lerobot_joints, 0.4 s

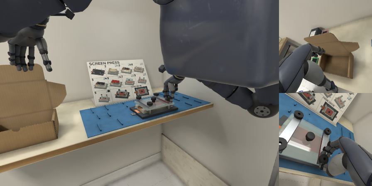R joints 0 15 -23 129 -9 -94 37, 425 -167 70, 0 0 -100, 98 -21 0, 20, tips 14 29 124, 25 65 125, 6 63 125, -10 43 56, -22 42 51. L joints 31 60 -14 128 41 -111 65, 462 375 267, 0 0 -100, -81 -58 0, 96, tips 15 12 123, 21 -106 124, 4 -106 125, -13 -107 122, -28 -104 102. Torso joints 760. Camera -114 298 301, 85 -45 -27, -48 -88 -3
{"right_j1.pos": -0.1, "right_j2.pos": 14.8, "right_j3.pos": -23.0, "right_j4.pos": 129.3, "right_j5.pos": -8.7, "right_j6.pos": -93.8, "right_j7.pos": 36.9, "right_grip.pos": 21, "right_thumb_x.pos": 14.3, "right_thumb_y.pos": 29.3, "right_thumb_z.pos": 123.9, "right_index_x.pos": 24.6, "right_index_y.pos": 64.7, "right_index_z.pos": 124.8, "right_middle_x.pos": 6.2, "right_middle_y.pos": 63.4, "right_middle_z.pos": 124.6, "right_ring_x.pos": -10.0, "right_ring_y.pos": 43.2, "right_ring_z.pos": 55.9, "right_little_x.pos": -21.8, "right_little_y.pos": 41.9, "right_little_z.pos": 51.1, "left_j1.pos": 31.2, "left_j2.pos": 59.8, "left_j3.pos": -13.6, "left_j4.pos": 128.2, "left_j5.pos": 41.0, "left_j6.pos": -111.0, "left_j7.pos": 64.9, "left_grip.pos": 100, "left_thumb_x.pos": 15.0, "left_thumb_y.pos": 12.0, "left_thumb_z.pos": 123.1, "left_index_x.pos": 21.1, "left_index_y.pos": -105.6, "left_index_z.pos": 124.2, "left_middle_x.pos": 4.0, "left_middle_y.pos": -106.2, "left_middle_z.pos": 125.3, "left_ring_x.pos": -12.6, "left_ring_y.pos": -106.9, "left_ring_z.pos": 121.5, "left_little_x.pos": -28.1, "left_little_y.pos": -104.4, "left_little_z.pos": 102.2, "t1.pos": 759.6}

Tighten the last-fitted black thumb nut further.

{"right_j1.pos": 0.5, "right_j2.pos": 11.7, "right_j3.pos": -24.1, "right_j4.pos": 128.3, "right_j5.pos": -15.3, "right_j6.pos": -97.2, "right_j7.pos": 41.1, "right_grip.pos": 5, "right_thumb_x.pos": 20.3, "right_thumb_y.pos": 61.2, "right_thumb_z.pos": 109.9, "right_index_x.pos": 21.5, "right_index_y.pos": 49.0, "right_index_z.pos": 118.8, "right_middle_x.pos": 5.6, "right_middle_y.pos": 49.9, "right_middle_z.pos": 118.5, "right_ring_x.pos": -10.0, "right_ring_y.pos": 42.8, "right_ring_z.pos": 55.9, "right_little_x.pos": -21.3, "right_little_y.pos": 41.5, "right_little_z.pos": 51.4, "left_j1.pos": 31.2, "left_j2.pos": 59.7, "left_j3.pos": -13.7, "left_j4.pos": 128.1, "left_j5.pos": 40.9, "left_j6.pos": -110.9, "left_j7.pos": 64.8, "left_grip.pos": 100, "left_thumb_x.pos": 15.0, "left_thumb_y.pos": 12.0, "left_thumb_z.pos": 123.1, "left_index_x.pos": 21.1, "left_index_y.pos": -105.6, "left_index_z.pos": 124.2, "left_middle_x.pos": 3.9, "left_middle_y.pos": -106.2, "left_middle_z.pos": 125.3, "left_ring_x.pos": -12.6, "left_ring_y.pos": -106.9, "left_ring_z.pos": 121.5, "left_little_x.pos": -28.1, "left_little_y.pos": -104.4, "left_little_z.pos": 102.2, "t1.pos": 759.6}
